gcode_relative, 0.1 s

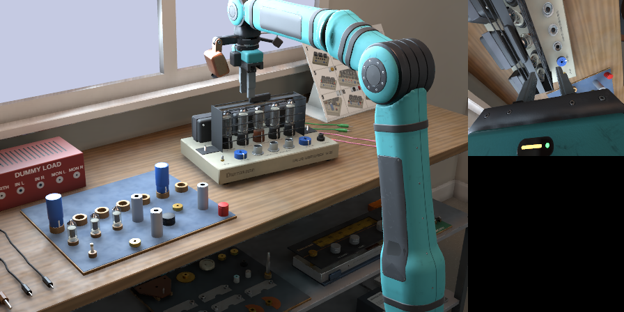R 708 -222 227, -1 -2 -100, -89 46 0, 39. Camera -352 1100 762, 59 -70 -40, -76 -64 1

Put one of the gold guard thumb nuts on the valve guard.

G91 G1 X-3.5 Y23.0 Z-7.7 A-0.4 B0.3 C-1.9 S38.7
